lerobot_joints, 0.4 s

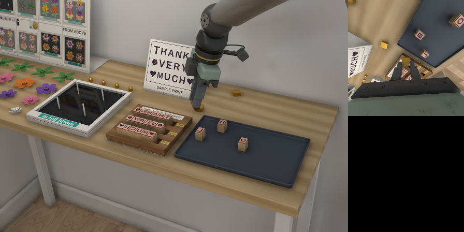R joints 20 42 -3 83 16 45 -73, 644 -208 85, 23 8 -97, -63 77 -8, 21. Torso joints 470. Base. Camera 205 720 705, 40 -74 -55, -89 -45 -4
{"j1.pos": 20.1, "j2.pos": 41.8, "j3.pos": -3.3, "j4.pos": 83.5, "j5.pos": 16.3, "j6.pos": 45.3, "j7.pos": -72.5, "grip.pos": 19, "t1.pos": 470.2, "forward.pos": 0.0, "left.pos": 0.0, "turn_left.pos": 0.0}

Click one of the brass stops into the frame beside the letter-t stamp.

{"j1.pos": 22.5, "j2.pos": 38.8, "j3.pos": 0.1, "j4.pos": 91.7, "j5.pos": 28.6, "j6.pos": 31.5, "j7.pos": -71.1, "grip.pos": 10, "t1.pos": 471.3, "forward.pos": 0.0, "left.pos": 0.1, "turn_left.pos": 0.0}
